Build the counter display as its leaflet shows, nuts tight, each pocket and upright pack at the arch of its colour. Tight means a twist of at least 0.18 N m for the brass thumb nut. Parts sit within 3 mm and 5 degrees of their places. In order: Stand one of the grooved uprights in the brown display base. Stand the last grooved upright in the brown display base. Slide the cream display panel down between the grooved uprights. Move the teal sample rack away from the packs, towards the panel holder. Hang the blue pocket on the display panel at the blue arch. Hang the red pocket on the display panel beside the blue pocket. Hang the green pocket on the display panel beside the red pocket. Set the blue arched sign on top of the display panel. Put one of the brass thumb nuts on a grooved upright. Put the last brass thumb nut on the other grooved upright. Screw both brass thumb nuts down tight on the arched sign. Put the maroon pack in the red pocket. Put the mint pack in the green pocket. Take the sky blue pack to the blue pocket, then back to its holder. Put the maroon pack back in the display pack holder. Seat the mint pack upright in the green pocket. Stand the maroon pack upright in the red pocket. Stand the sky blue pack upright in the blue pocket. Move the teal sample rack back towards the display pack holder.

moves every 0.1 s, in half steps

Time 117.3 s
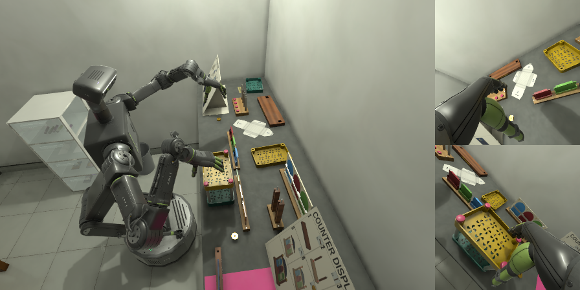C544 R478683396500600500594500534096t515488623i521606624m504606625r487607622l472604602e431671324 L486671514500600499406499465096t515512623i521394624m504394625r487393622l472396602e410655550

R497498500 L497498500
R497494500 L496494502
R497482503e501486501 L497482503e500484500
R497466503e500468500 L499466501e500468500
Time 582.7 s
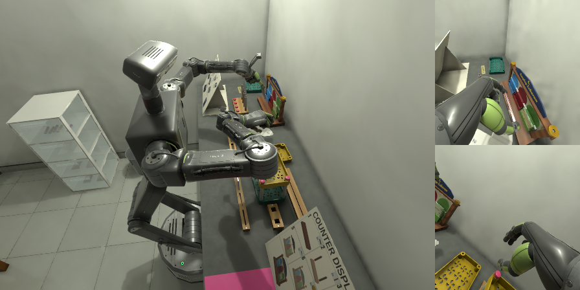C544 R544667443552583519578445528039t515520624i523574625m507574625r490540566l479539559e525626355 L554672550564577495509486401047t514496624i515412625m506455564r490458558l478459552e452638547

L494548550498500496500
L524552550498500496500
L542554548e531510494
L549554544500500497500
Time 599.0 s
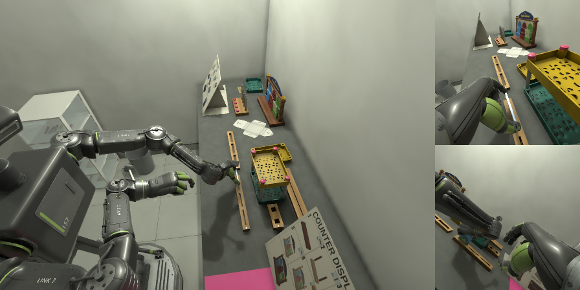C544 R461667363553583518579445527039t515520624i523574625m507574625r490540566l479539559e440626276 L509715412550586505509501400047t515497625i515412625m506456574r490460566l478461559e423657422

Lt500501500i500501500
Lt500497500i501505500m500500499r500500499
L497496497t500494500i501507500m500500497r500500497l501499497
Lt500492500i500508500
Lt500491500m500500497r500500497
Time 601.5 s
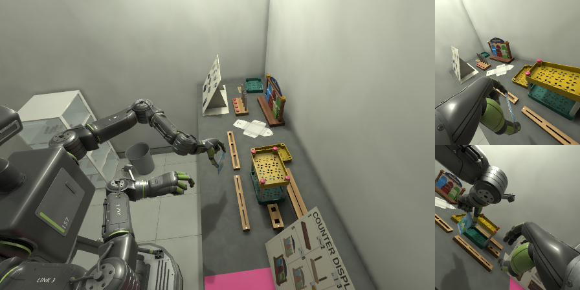C544 R461667363553583518579445527039t515520624i523574625m507574625r490540566l479539559e440626276 L492684415538592493459511410047t515496624i515413625m506455564r490458558l478459552e409638449

hold
hold
hold
hold
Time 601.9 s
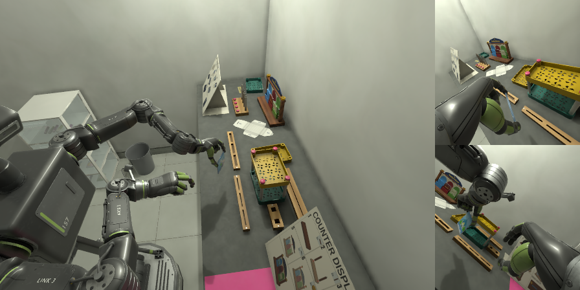C544 R461667363553583518579445527039t515520624i523574625m507574625r490540566l479539559e440626276 L491684415538592493458511410047t515496624i515413625m506455564r490458558l478459552e409638449

B501501500
B506505500
B512511500
B518517500
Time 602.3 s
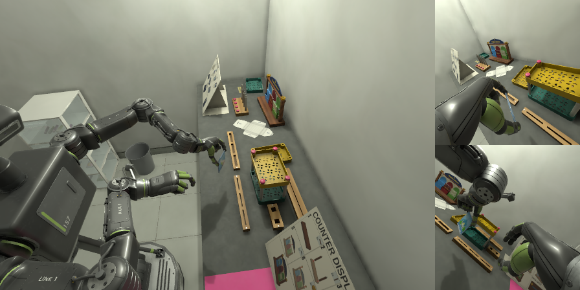C544 R462666365553583518579444527039t515520624i523574625m507574625r490540566l479539559e443626279 L493683416538592494458511410047t515496624i515413625m506455564r490458558l478459552e411638451

B524523500
B530528500
B535533500
B540537500
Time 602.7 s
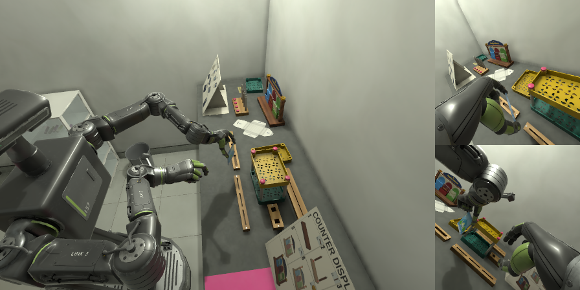C544 R475667378553583518579444527039t515520624i523574625m507574625r490540566l479539559e454626291 L505684430538592493458511410047t515496624i515413625m506455564r490458558l478459552e423639464

B543540500
B546543500
B548545500
B550547500
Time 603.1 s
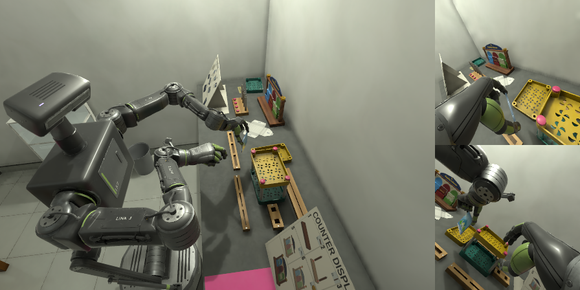C544 R493667398553583518579444527039t515520624i523574625m507574625r490540566l479539559e473626312 L524684450538592493458511410047t515496624i515413625m506455564r490458558l478459552e441638484

B551547500
L497496497 B551547500
B549546500
B547545500
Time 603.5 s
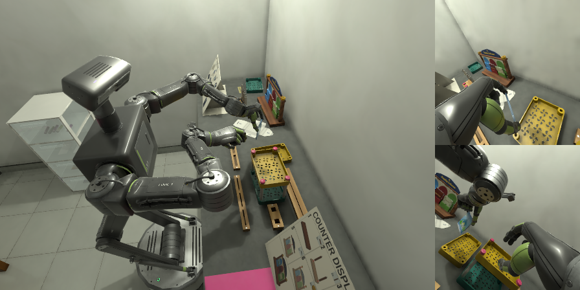C544 R514667421552583518579445527039t515520624i523574625m507574625r490540566l479539559e493626334 L545684473538592493458510410047t515496624i515413625m506455564r490458558l478459552e462638506

B546543500
B543540500
B540537500
B535533500
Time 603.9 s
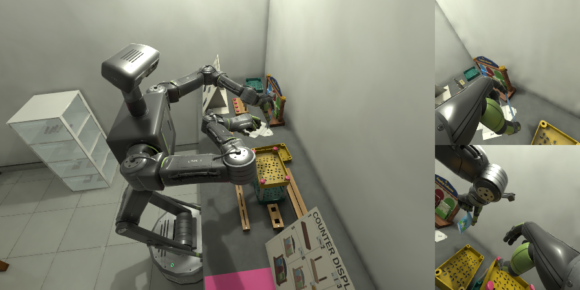C544 R532667440553583518579445527039t515520624i523574625m507574625r490540566l479539559e511626353 L562684492538592493458510410047t515496624i515413625m506455564r490458558l478459552e479638526

B530528500
B524522500
B518517500
B512511500
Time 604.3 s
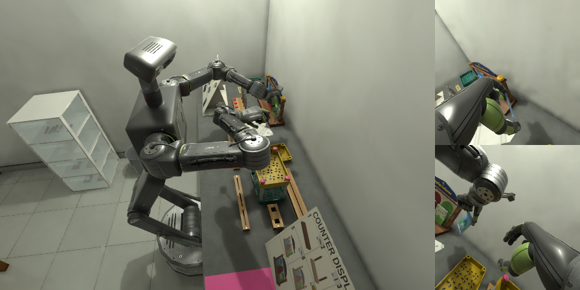C544 R542667452552583518579445527039t515520624i523574625m507574625r490540566l479539559e521626364 L573684503538592493458510410047t515496624i515413625m506455564r490458558l478459552e490638537

B506506500
hold
hold
hold
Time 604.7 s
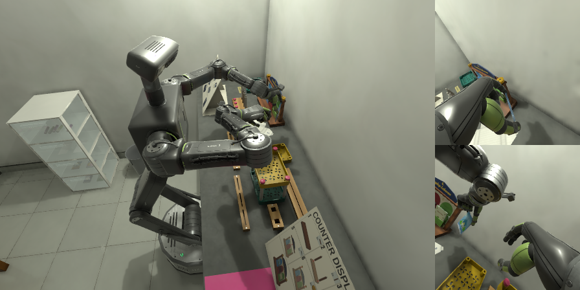C544 R543667453553583518579444527039t515520624i523574625m507574625r490540566l479539559e523626366 L574684504538592493458511410047t515496624i515413625m506455564r490458558l478459552e491638539

hold
hold
hold
hold
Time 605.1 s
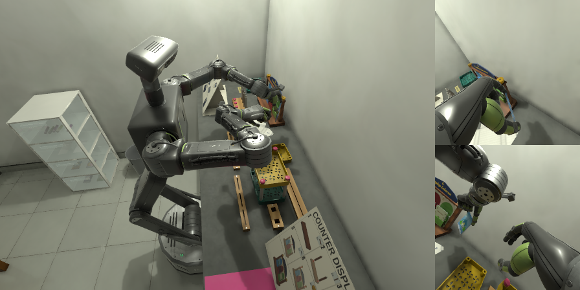C544 R543667453552583518579445527039t515520624i523574625m507574625r490540566l479539559e523626366 L574684504538592493458510410047t515496624i515413625m506455564r490458558l478459552e491638539

hold
hold
R499498499 L497498500
R502502504499498501500 L492498512499498499500
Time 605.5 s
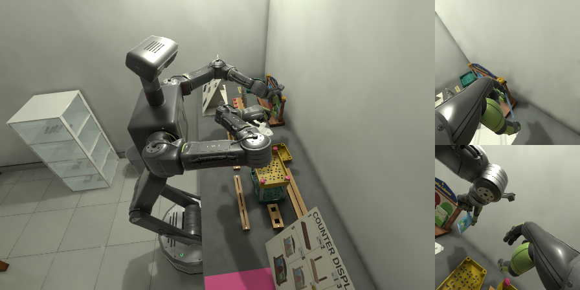C544 R543667453553583518579444527039t515520624i523574625m507574625r490540566l479539559e523626366 L574684505538592493458511410047t515496624i515413625m506455564r490458558l478459552e491638539

R505508513497494506500 L487500526497494497500
R509514522496488510500 L479500551494490494500
R513520529496484513500 L469502573491488492500
R516522535495482514500 L463504586490484490500
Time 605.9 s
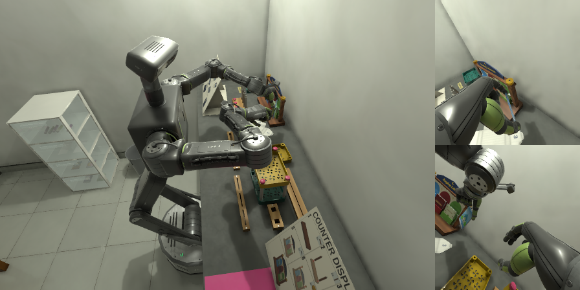C544 R546670458545587519580451535039t515520624i523574625m507574625r490540566l479539559e523628367 L570685515542590492465508407047t515496624i515413625m506455564r490458558l478459552e483640546

R515520534493482513500 L461504587488484492500e435496543
R511516524496488510500 L461504590488484492500
R507510513499492507500 L463504591490482490500
R503502506e500496503 L461504590488482489500
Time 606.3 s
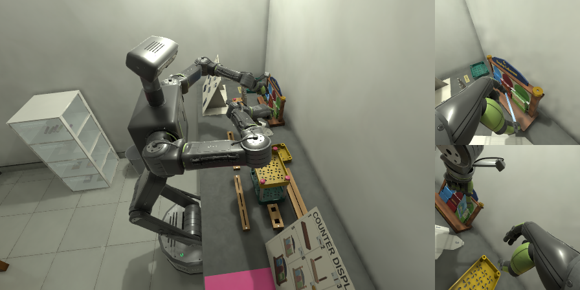C544 R548675464536591520580459544039t515520624i523574625m507574625r490540566l479539559e523629368 L562686536550586491478502403047t515496624i515413625m506455564r490458558l478459552e467640555

L461504590488484489500
L468504591490484490500
L478506590491484492500t501492500r500499499
L494508591490484490500
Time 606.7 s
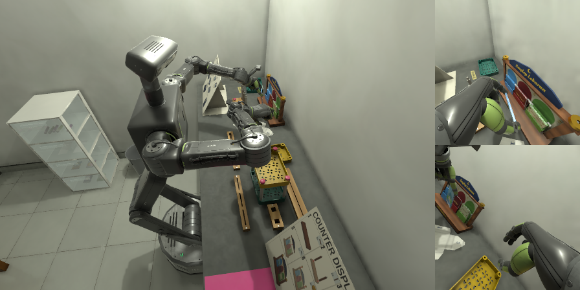C544 R548675464536591520579459545039t515520624i523574625m507574625r490540566l479539559e523628368 L556688556557582490490495401047t515496624i515413625m506455564r490458558l478459552e454639559

L508510593488484492500
L519510593490484493500
L524512591491486492500
L523512586493486490500e522504494
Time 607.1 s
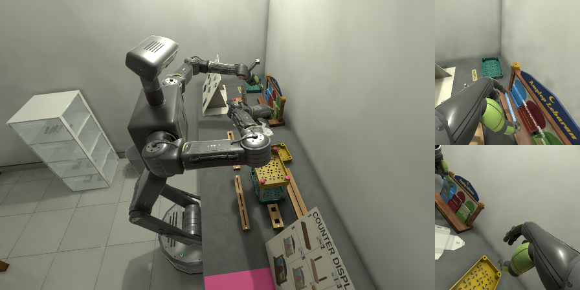C544 R549675464536591520579459545039t515520624i523574625m507574625r490540566l479539559e523628368 L560691577563577491501487401047t515496624i515413625m506455564r490457557l478459552e454640559

R497498497 L519510576493486493500e527502492
L513504556494490494500e525502494
L509502534497494497500
L505498515
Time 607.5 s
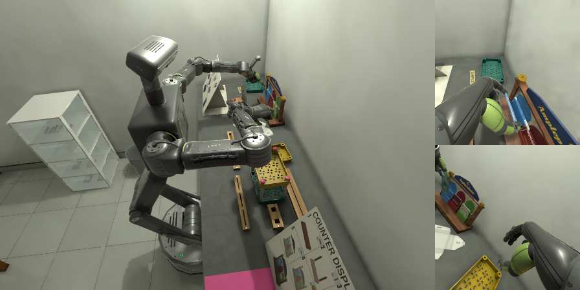C544 R549675464536591520579459545039t515520624i523574625m507574625r490540566l479539559e523628368 L563693591567574492507483402047t515496624i515413625m506455564r490457557l478459552e458641558

hold
L497496497501500499500
hold
hold
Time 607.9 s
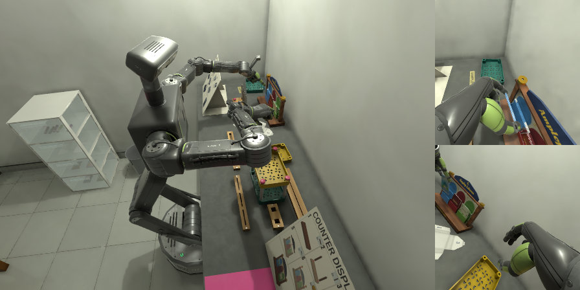C544 R549675464536591520579459545039t515520624i523574625m507574625r490540566l479539559e523628368 L563693592567574492508483402047t515496624i515413625m506455564r490457557l478459552e458641558

hold
hold
L498496496
L500496494
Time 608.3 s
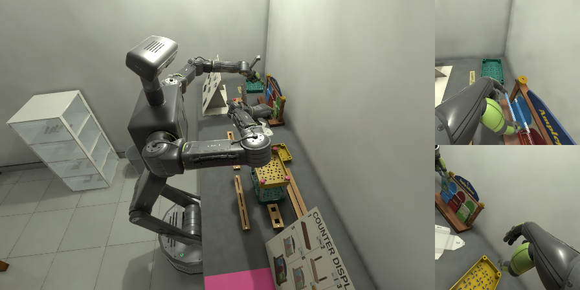C544 R549675464536591520579459545039t515520624i523574625m507574625r490540566l479539559e523628368 L563693592567574492508483402047t515496624i515413625m506455564r490457557l478459552e458641558

hold
hold
hold
L506498500
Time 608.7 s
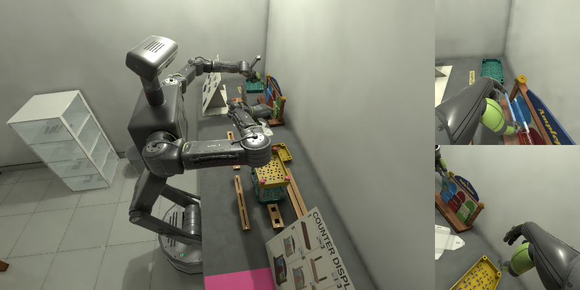C544 R548675464536591520579459545039t515520624i523574625m507574625r490540566l479539559e523628368 L564693591567574492508483402047t515496624i515413625m506455564r490457557l478459552e459641558

L516500501501498499500
L518504501
L516506501501498499500
L508508500
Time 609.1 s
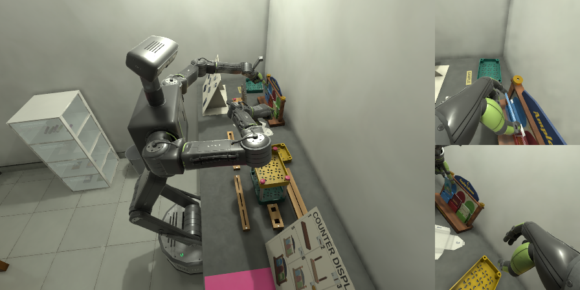C544 R549675464536591520580459545039t515520624i523574625m507574625r490540566l479539559e523628368 L568695592568573494509484402047t515496624i515413625m506455564r490457557l478459552e463642556

L501508499
L499506501
L496504504
L496500504
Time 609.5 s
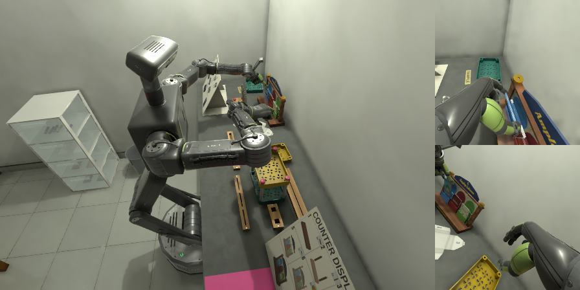C544 R548675464536591520579459545039t515520624i523574625m507574625r490540566l479539559e523628368 L568697593568573494509484402047t515496624i515413625m506455564r490457557l478459552e464643556

L496498504
hold
hold
L499496499
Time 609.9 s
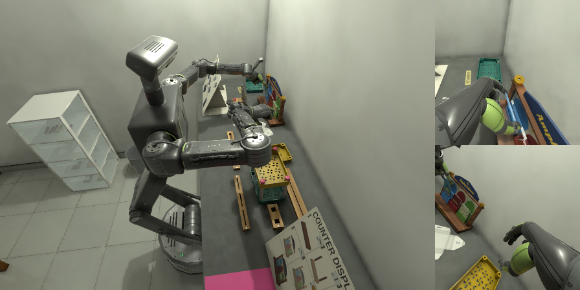C544 R548675464536591520579459545039t515520624i523574625m507574625r490540566l479539559e523628368 L568697594568573494509484402047t516496624i515413625m506455564r490457557l478459552e464643556

hold
L497496497
hold
L496498496501498499500
L497500494506498497500
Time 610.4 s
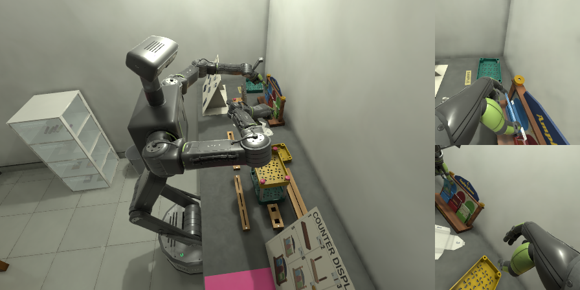C544 R549675464536591520579459545039t515520624i523574625m507574625r490540566l479539559e523628368 L568697594568573494509484402047t515496624i515413625m506455564r490457557l478459552e464643556

L498502490508498497500
L500502489511498500500t499492500
L500502489513498501500
L500504486511496503500
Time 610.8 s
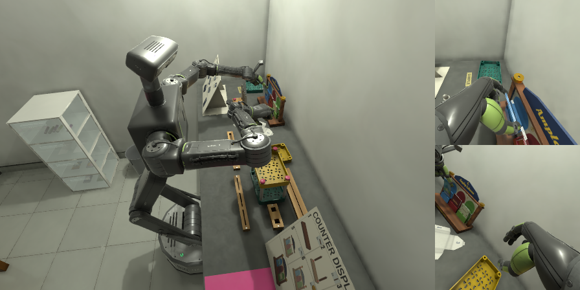C544 R549675464536591520579459545039t515520624i523574625m507574625r490540566l479539559e523628368 L568698592568573501511492401047t515497624i515413625m506455564r490457557l478459552e464644555

L500504486511496503500
L500502486513498501500
L500502486510498501500
L501500487507498501500
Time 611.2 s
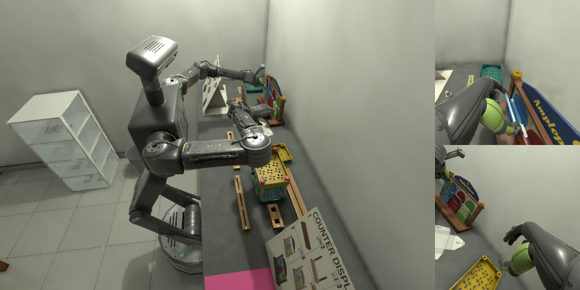C544 R549675464536591520580459545039t515520624i523574625m507574625r490540566l479539559e523628368 L568699590567574509513500401047t514496624i515413625m506455564r490457557l478459552e466645555

L500498492
Lt501492501
hold
hold
